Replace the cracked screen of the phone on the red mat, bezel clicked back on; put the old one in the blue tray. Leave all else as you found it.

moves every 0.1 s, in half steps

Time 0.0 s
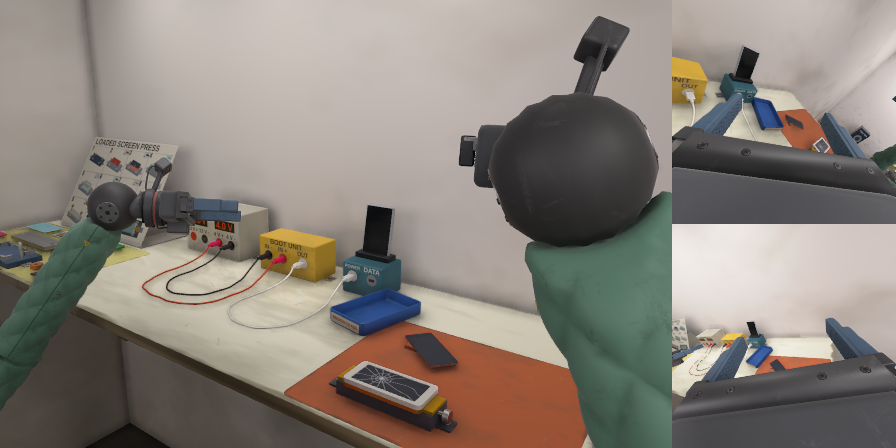C515 R546517383529507595596503471110e561621277 L453558493599507511513463408110e322652473

R499498496 L499496496
Le486488503
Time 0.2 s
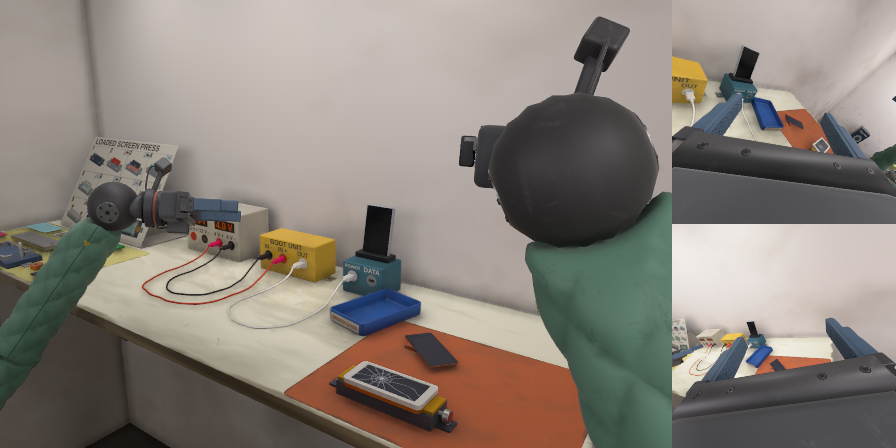C515 R546517383529507595596503471110e561621277 L453558493599507511513463408110e322652473

Le465468507
Le448454506
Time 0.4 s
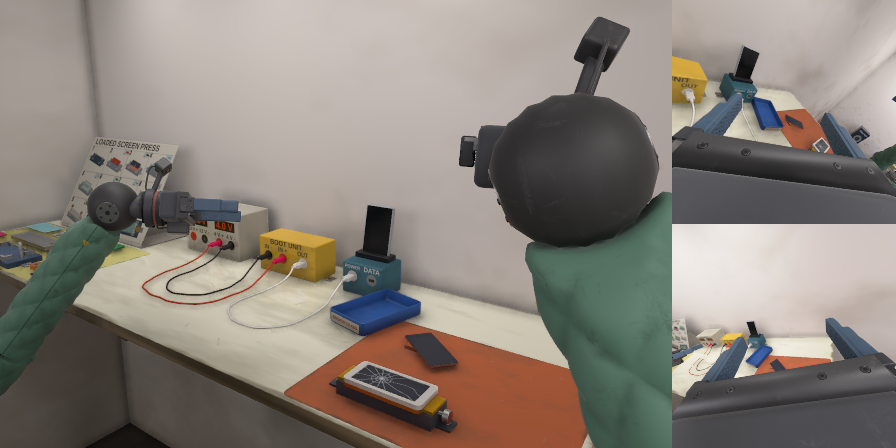C515 R546517383529507595596503471110e561621277 L453558493599507511513463408110e318649473

L498496499e444448507
Le446448507
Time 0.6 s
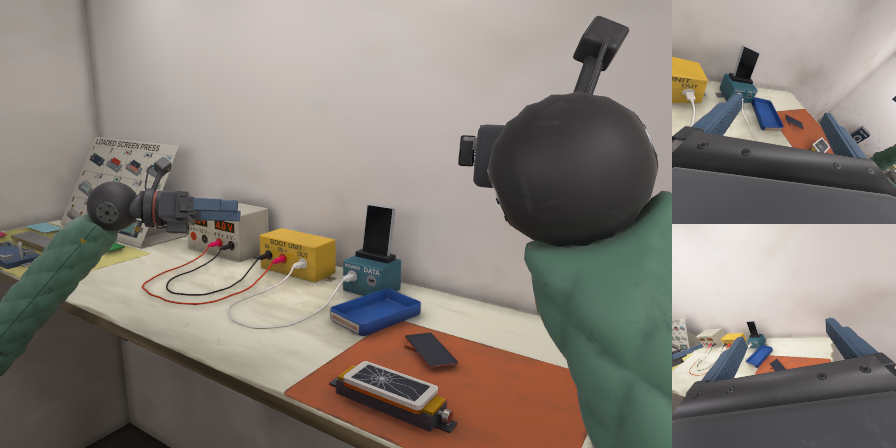C515 R546517383529507595596503471110e561621277 L453558493599507511513463408110e312644473

Le450448508
Le452444507
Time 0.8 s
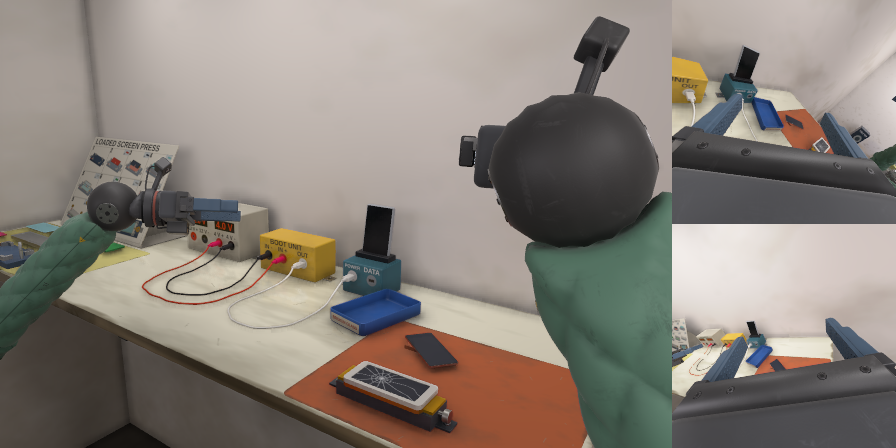C515 R546517383529507595596503471110e561621277 L453558493599507511513463408110e307639474

Le456446506
Le460446504
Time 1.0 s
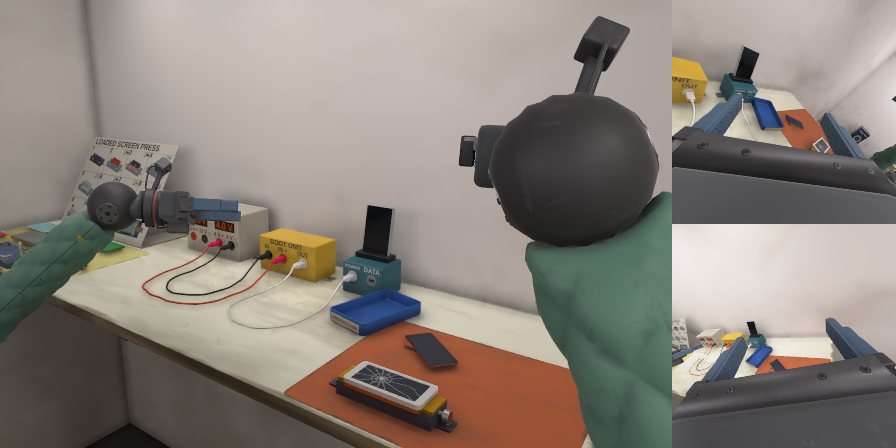C515 R546517383529507595596503471110e561621277 L453558493599507511513463408110e303634474

Le462446505
Le464448505
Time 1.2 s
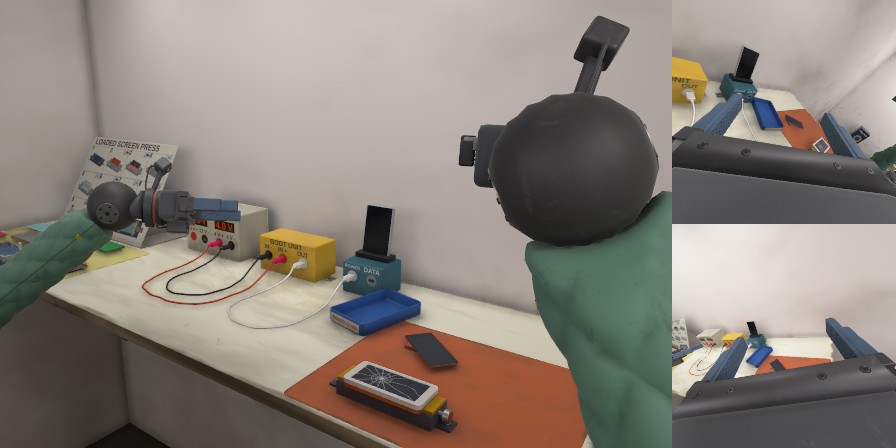C515 R546517383529507595596503471110e561621277 L453558493599507511513463408110e299629474

Le468450504
Le474454504
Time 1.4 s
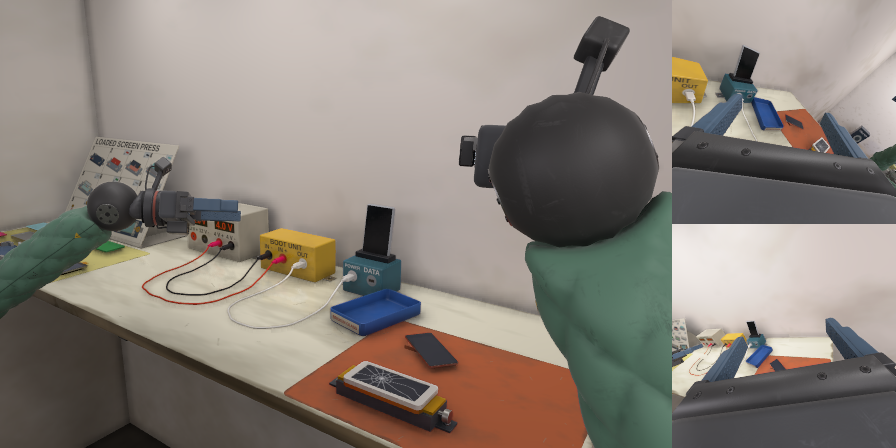C515 R546517383529507595596503471110e561621277 L453558493599507511513463408110e295624474

hold
hold
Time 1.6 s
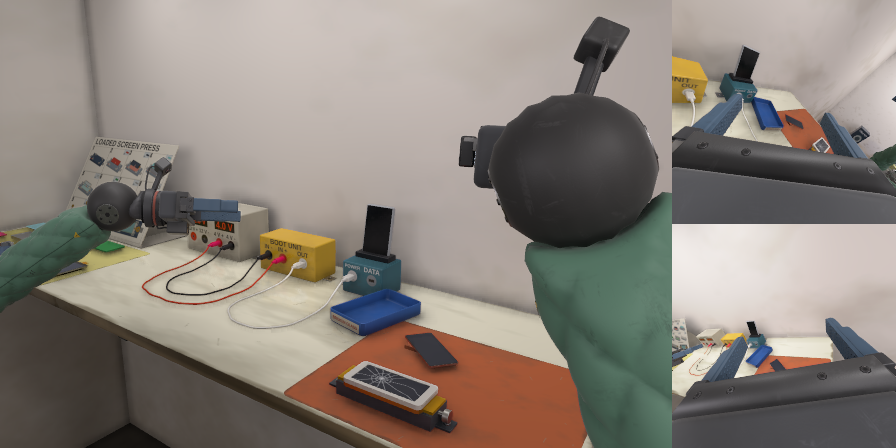C515 R546517383529507595596503471110e561621277 L453558493599507511513463408110e293622474

hold
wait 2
Re499500496
